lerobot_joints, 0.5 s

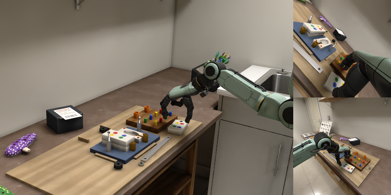R joints -5 -4 112 10 -66 -26, 552 88 888, 14 -8 -99, 87 48 8, 74, tips 19 9 148, 31 102 150, 8 102 149, -14 49 80. Torso joints 736. Base. Camera -459 1140 1477, 71 -62 -33, -64 -76 5
{"j1.pos": -5.2, "j2.pos": -4.3, "j3.pos": 111.5, "j4.pos": 10.3, "j5.pos": -66.1, "j6.pos": -26.4, "grip.pos": 64, "thumb_x.pos": 19.5, "thumb_y.pos": 9.0, "thumb_z.pos": 148.4, "index_x.pos": 31.0, "index_y.pos": 102.4, "index_z.pos": 149.7, "middle_x.pos": 8.2, "middle_y.pos": 102.3, "middle_z.pos": 149.4, "ring_x.pos": -13.6, "ring_y.pos": 48.6, "ring_z.pos": 79.8, "t1.pos": 736.5, "forward.pos": 0.0, "left.pos": 0.0, "turn_left.pos": 0.0}

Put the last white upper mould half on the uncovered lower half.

{"j1.pos": -5.2, "j2.pos": -4.1, "j3.pos": 112.4, "j4.pos": 10.3, "j5.pos": -67.2, "j6.pos": -26.2, "grip.pos": 65, "thumb_x.pos": 19.6, "thumb_y.pos": 8.4, "thumb_z.pos": 148.2, "index_x.pos": 31.0, "index_y.pos": 102.6, "index_z.pos": 149.7, "middle_x.pos": 8.2, "middle_y.pos": 102.5, "middle_z.pos": 149.5, "ring_x.pos": -13.6, "ring_y.pos": 48.6, "ring_z.pos": 79.9, "t1.pos": 713.3, "forward.pos": 0.0, "left.pos": 0.0, "turn_left.pos": 0.0}
